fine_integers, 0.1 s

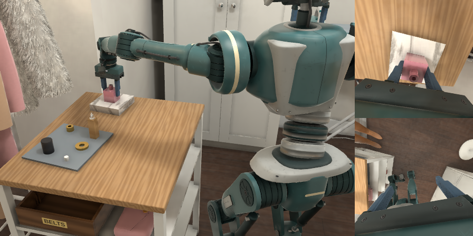R 347 -230 352, 0 0 -100, 0 -100 0, 110. L 539 527 66, 0 0 -100, 56 83 0, 50. Base. Camera -842 573 700, 85 -21 -49, -24 -97 0
34743,-22967,35196,-31414,2,2,11000,53906,52704,6638,9263,30001,60,4966,0,0,0

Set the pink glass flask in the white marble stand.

34737,-22978,35196,-31413,1,2,11000,53910,52675,6664,9250,29958,177,6666,-9,-17,2
